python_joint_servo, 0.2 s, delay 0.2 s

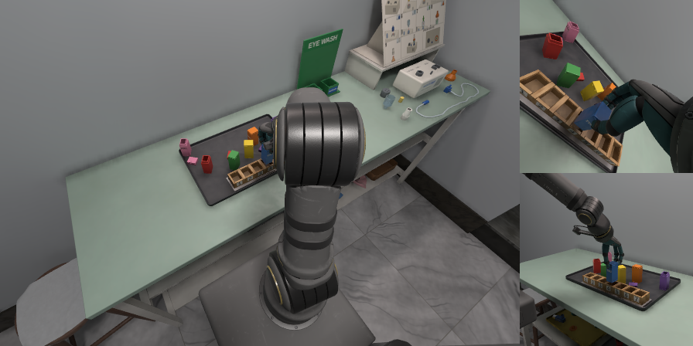R joints 10 9 -25 123 55 28 -79, 437 -171 113, 0 0 -100, 100 0 0, 28, tips 13 18 104, 17 58 105, 3 58 105. Torso joints 503. Base. Camera 3 120 667, 51 -31 -80, -52 -86 0
arm.servo_j([0.178, 0.153, -0.434, 2.140, 0.968, 0.494, -1.380])
arm.gripper.move(0.028)
arm.move_thumb(0.013, 0.018, 0.104)
arm.move_index(0.017, 0.058, 0.105)
arm.move_middle(0.003, 0.058, 0.105)
torso.move(0.503)
base.move(0.000, 0.000, 0.000)

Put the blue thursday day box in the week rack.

arm.servo_j([0.193, 0.188, -0.407, 2.158, 1.057, 0.449, -1.476])
arm.gripper.move(0.013)
arm.move_thumb(0.014, 0.030, 0.101)
arm.move_index(0.017, 0.049, 0.103)
arm.move_middle(0.003, 0.054, 0.104)
